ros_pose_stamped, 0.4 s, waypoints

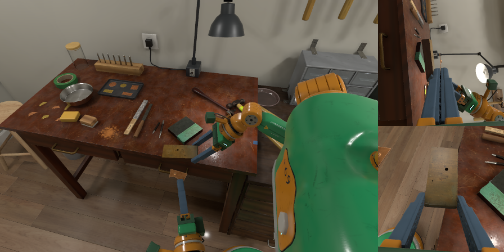R 317 -236 84, 64 12 -76, 18 -98 0, 52. L 330 -97 113, 37 -93 -1, -1 -2 100, 0. Camera 234 168 644, 17 -67 -73, -97 -23 -2
right_pose: {position: {x: 0.3168, y: -0.2358, z: 0.0838}, orientation: {x: -0.934, y: -0.083, z: -0.347, w: 0.033}}
right_gripper: {position: 0.0516}
left_pose: {position: {x: 0.3303, y: -0.0971, z: 0.1129}, orientation: {x: 0.700, y: 0.128, z: 0.137, w: 0.689}}
left_gripper: {position: 0.0001}

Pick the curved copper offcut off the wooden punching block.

right_pose: {position: {x: 0.2841, y: -0.2961, z: 0.0775}, orientation: {x: -0.935, y: 0.062, z: -0.347, w: -0.024}}
right_gripper: {position: 0.0416}
left_pose: {position: {x: 0.3286, y: -0.0975, z: 0.1152}, orientation: {x: 0.708, y: 0.069, z: 0.075, w: 0.699}}
left_gripper: {position: 0.0002}
